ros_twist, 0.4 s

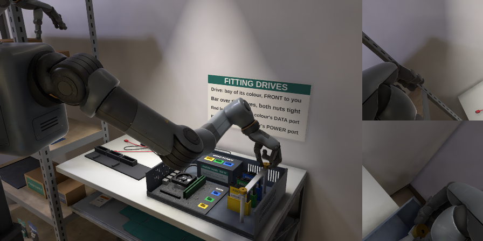R 497 -639 128, 0 1 -100, -5 -100 -1, 15, tips 14 29 123, 25 60 124, 6 61 124, -13 41 58. L 485 186 591, 26 0 -97, -95 20 -26, 96, tips 17 13 122, 29 -106 123, 6 -107 125, -18 -107 121. Base. Camera -485 -655 636, 89 30 -34, 31 -95 -3

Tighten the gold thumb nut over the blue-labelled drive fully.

right_twist: {linear: {x: -0.003, y: -0.002, z: 0.002}, angular: {x: 0.00, y: 0.01, z: -0.53}}
right_gripper: {position: 0.000}
right_thumb: {thumb_x: 0.005, thumb_y: 0.015, thumb_z: -0.006}
right_index: {index_x: 0.000, index_y: -0.007, index_z: -0.002}
right_middle: {middle_x: 0.000, middle_y: -0.011, middle_z: -0.004}
right_ring: {ring_x: 0.000, ring_y: 0.002, ring_z: -0.002}
left_twist: {linear: {x: 0.000, y: 0.001, z: 0.000}, angular: {x: 0.00, y: 0.00, z: 0.00}}
left_gripper: {position: 0.096}
left_thumb: {thumb_x: 0.000, thumb_y: 0.000, thumb_z: 0.000}
left_index: {index_x: 0.000, index_y: 0.000, index_z: 0.000}
left_middle: {middle_x: 0.000, middle_y: 0.000, middle_z: 0.000}
left_ring: {ring_x: 0.000, ring_y: 0.000, ring_z: 0.000}
cmd_vel: {linear: {x: 0.000, y: 0.000}, angular: {z: 0.002}}
